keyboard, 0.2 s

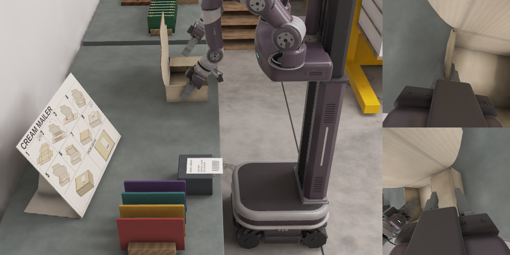R -54 1001 1949, -57 74 -35, 1 44 90, 44. L -59 1066 1714, -56 83 1, 2 0 100, 13. Base. Camera 1103, -2 58 81, 100 3 0

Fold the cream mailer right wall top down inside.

R> r5 w1 i1 j1 z12 L> a1 s1 x13
